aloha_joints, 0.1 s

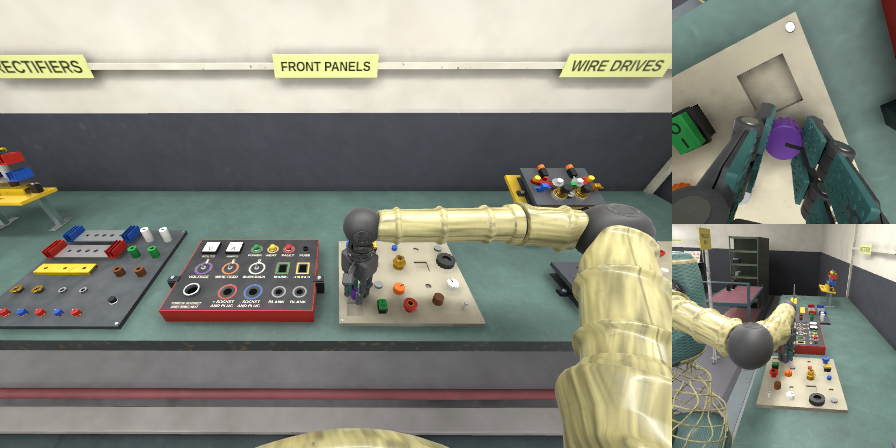R joints 88 54 86 128 -95 -86 -52, 564 -171 837, 0 0 -100, 81 58 0, 27. Torso joints 571. Base. Head -12 38. Camera 123 -19 1434, 77 -16 -61, -21 -98 0
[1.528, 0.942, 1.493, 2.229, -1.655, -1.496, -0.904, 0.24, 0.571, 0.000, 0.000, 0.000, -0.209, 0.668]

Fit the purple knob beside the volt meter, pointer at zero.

[1.554, 0.940, 1.500, 2.231, -1.626, -1.510, -0.902, 0.00, 0.571, 0.000, 0.000, 0.000, -0.208, 0.668]
